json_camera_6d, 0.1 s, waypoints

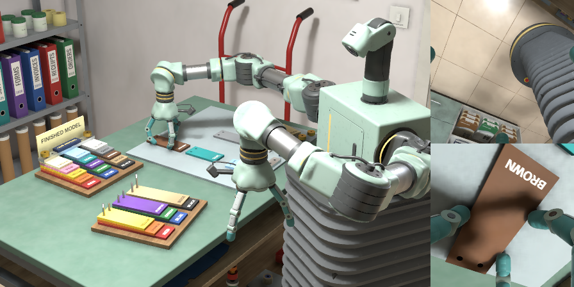R -170 -7 2296, -2 92 39, -57 31 -76, 65, tips 0 -46 146, 32 20 146, -32 20 145. L 84 168 1490, 1 90 43, -38 -39 84, 142, tips 0 82 147, 71 -41 147, -71 -41 147. Base. Camera 1840, -1 -90 -43
{"right": {"position": [-0.170, -0.007, 2.296], "rotation": [0.821, 0.235, -0.521, -0.571, 0.311, -0.760], "gripper": 0.065, "thumb": [0.000, -0.046, 0.146], "index": [0.032, 0.020, 0.146], "middle": [-0.032, 0.020, 0.145]}, "left": {"position": [0.084, 0.168, 1.490], "rotation": [-0.926, 0.173, -0.335, -0.376, -0.392, 0.840], "gripper": 0.142, "thumb": [0.000, 0.082, 0.147], "index": [0.071, -0.041, 0.147], "middle": [-0.071, -0.041, 0.147]}, "base": [0.000, 0.000, 0.000]}

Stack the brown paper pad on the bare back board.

{"right": {"position": [-0.171, -0.006, 2.296], "rotation": [0.823, 0.233, -0.517, -0.567, 0.307, -0.764], "gripper": 0.048, "thumb": [0.000, -0.035, 0.145], "index": [0.026, 0.015, 0.145], "middle": [-0.026, 0.015, 0.145]}, "left": {"position": [0.084, 0.167, 1.490], "rotation": [-0.926, 0.172, -0.335, -0.376, -0.392, 0.839], "gripper": 0.142, "thumb": [0.000, 0.082, 0.147], "index": [0.071, -0.041, 0.147], "middle": [-0.071, -0.041, 0.147]}, "base": [-0.001, 0.000, -0.001]}
